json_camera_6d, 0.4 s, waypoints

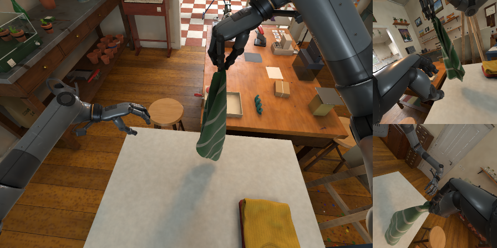R 98 -163 472, -10 63 77, -99 4 -16, 0, tips 17 35 125, 24 52 125, 6 52 124, -13 48 121. L -172 8 644, 57 56 60, -75 66 9, 50, tips 17 -14 124, 27 -80 125, 6 -80 125, -16 -81 121. Base. Head 0 52. Camera 1568, 0 -62 -79
{"right": {"position": [0.098, -0.163, 0.472], "rotation": [0.135, 0.778, -0.614, -0.986, 0.043, -0.162], "gripper": 0.000, "thumb": [0.017, 0.035, 0.125], "index": [0.024, 0.052, 0.125], "middle": [0.006, 0.052, 0.124], "ring": [-0.013, 0.048, 0.121]}, "left": {"position": [-0.172, 0.008, 0.644], "rotation": [0.342, 0.500, -0.796, -0.746, 0.659, 0.093], "gripper": 0.050, "thumb": [0.017, -0.014, 0.124], "index": [0.027, -0.080, 0.125], "middle": [0.006, -0.080, 0.125], "ring": [-0.016, -0.081, 0.121]}, "base": [0.000, 0.000, 0.000], "head": [-0.001, 0.906]}

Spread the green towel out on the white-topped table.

{"right": {"position": [0.098, -0.168, 0.466], "rotation": [-0.020, 0.789, -0.614, -0.993, -0.087, -0.080], "gripper": 0.000, "thumb": [0.019, 0.056, 0.118], "index": [0.023, 0.039, 0.120], "middle": [0.006, 0.047, 0.122], "ring": [-0.012, 0.048, 0.121]}, "left": {"position": [-0.164, 0.012, 0.670], "rotation": [0.371, 0.280, -0.885, -0.627, 0.779, -0.017], "gripper": 0.053, "thumb": [0.017, -0.012, 0.124], "index": [0.027, -0.081, 0.125], "middle": [0.006, -0.081, 0.125], "ring": [-0.016, -0.081, 0.121]}, "base": [0.000, 0.000, 0.000], "head": [0.001, 0.906]}
